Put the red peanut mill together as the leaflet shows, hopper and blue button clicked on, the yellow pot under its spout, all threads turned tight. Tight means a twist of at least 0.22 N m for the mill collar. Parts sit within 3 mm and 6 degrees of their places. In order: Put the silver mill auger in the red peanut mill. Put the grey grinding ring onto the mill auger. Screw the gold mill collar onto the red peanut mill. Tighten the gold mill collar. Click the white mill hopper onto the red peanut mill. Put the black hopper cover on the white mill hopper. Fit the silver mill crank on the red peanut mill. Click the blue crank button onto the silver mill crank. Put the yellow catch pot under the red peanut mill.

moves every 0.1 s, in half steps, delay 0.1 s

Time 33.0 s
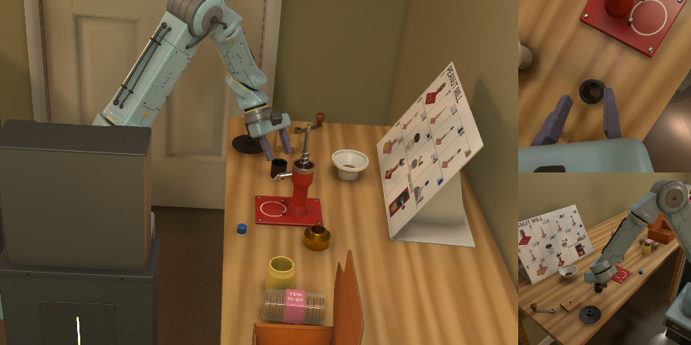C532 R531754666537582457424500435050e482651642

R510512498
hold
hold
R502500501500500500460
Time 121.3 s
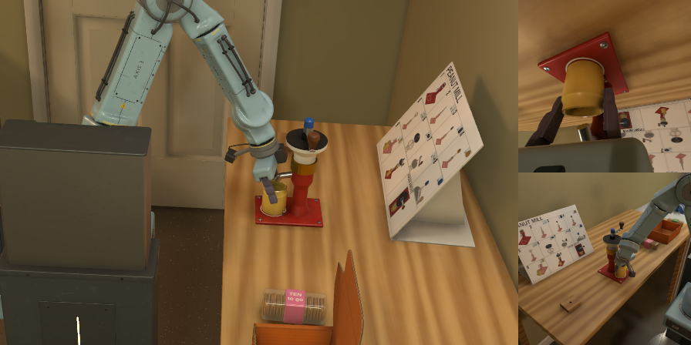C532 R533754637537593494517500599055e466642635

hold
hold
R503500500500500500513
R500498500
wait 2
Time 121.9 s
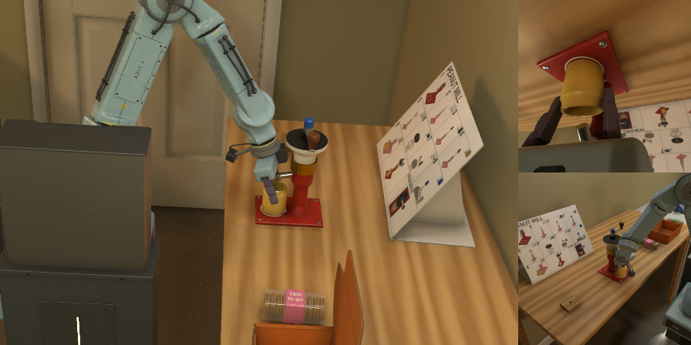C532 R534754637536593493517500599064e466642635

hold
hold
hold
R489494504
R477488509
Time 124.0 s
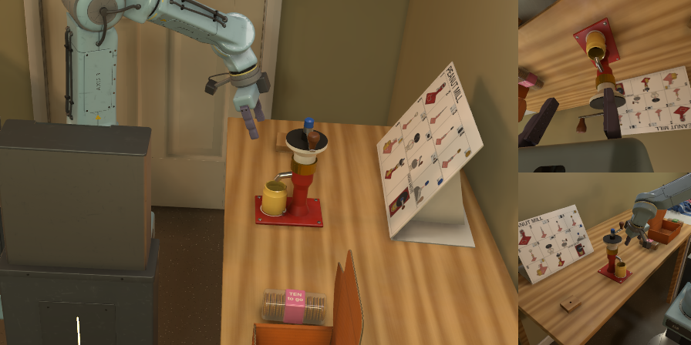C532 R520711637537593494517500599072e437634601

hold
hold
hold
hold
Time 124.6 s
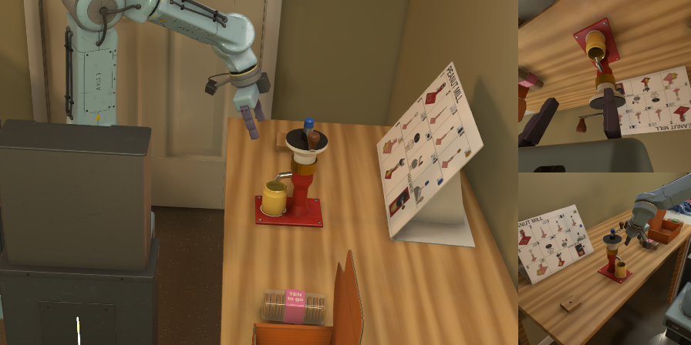C532 R520711637537593494517500599072e437634601

done
